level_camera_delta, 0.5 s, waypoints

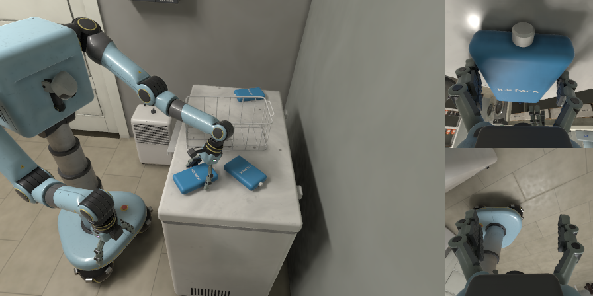R -301 845 420, -1 100 1, -46 0 -89, 104. L -55 825 702, -38 91 -20, 53 4 -85, 103. Camera 1682, 4 68 73, 100 -5 0

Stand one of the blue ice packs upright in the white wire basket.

R500500499499500499500 L500495499499500500486
